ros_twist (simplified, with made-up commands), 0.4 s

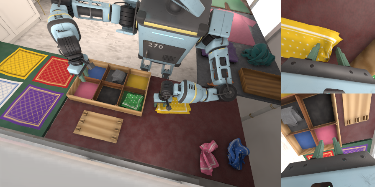R 419 -390 213, 1 1 -100, 100 -1 1, 30. L 375 70 13, 0 2 -100, 23 -97 -2, 52. Base. Camera 785 -43 793, -51 -4 -86, -22 97 9

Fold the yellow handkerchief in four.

right_twist: {linear: {x: 0.000, y: 0.000, z: 0.000}, angular: {x: 0.00, y: 0.00, z: 0.00}}
right_gripper: {position: 0.030}
left_twist: {linear: {x: -0.002, y: 0.009, z: -0.003}, angular: {x: 0.01, y: 0.00, z: 0.00}}
left_gripper: {position: 0.043}
cmd_vel: {linear: {x: 0.000, y: 0.000}, angular: {z: 0.000}}
